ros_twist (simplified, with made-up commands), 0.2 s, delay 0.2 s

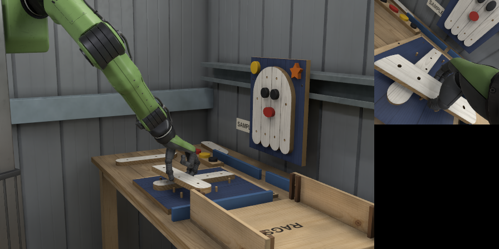R 265 -475 73, -1 -2 -100, 92 -38 0, 49, tips 15 14 124, 24 78 125, 6 78 125, -10 42 56. Base. Camera -811 -1253 486, 80 56 -19, 57 -82 0

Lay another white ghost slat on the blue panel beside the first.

twist: {linear: {x: 0.031, y: -0.012, z: -0.002}, angular: {x: 0.01, y: -0.03, z: -0.69}}
gripper: {position: 0.034}
thumb: {thumb_x: 0.000, thumb_y: 0.000, thumb_z: 0.000}
index: {index_x: 0.000, index_y: 0.000, index_z: 0.000}
middle: {middle_x: 0.000, middle_y: 0.000, middle_z: 0.000}
ring: {ring_x: 0.000, ring_y: 0.000, ring_z: 0.000}
cmd_vel: {linear: {x: 0.000, y: 0.000}, angular: {z: 0.00}}
